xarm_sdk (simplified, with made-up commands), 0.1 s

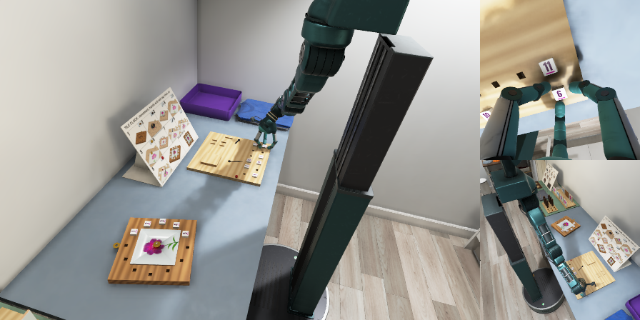R 214 -420 31, 0 0 -100, -78 -63 0, 35, tips 0 -26 152, 22 13 152, -22 13 152. Base. Camera 148 841 857, 12 -79 -60, -97 -21 9
arm.set_servo_cartesian([214.0, -419.7, 31.3, 179.8, -0.2, -51.2])
arm.set_gripper_position(203)
arm.move_thumb(0.0, -26.4, 152.4)
arm.move_index(22.4, 12.9, 152.3)
arm.move_middle(-22.1, 12.8, 152.3)
base.move(0.0, 0.0, 0.0)

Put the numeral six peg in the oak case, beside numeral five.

arm.set_servo_cartesian([214.1, -419.6, 30.0, 179.8, -0.2, -51.2])
arm.set_gripper_position(175)
arm.move_thumb(0.0, -22.9, 152.4)
arm.move_index(19.4, 11.4, 152.3)
arm.move_middle(-19.6, 11.3, 152.2)
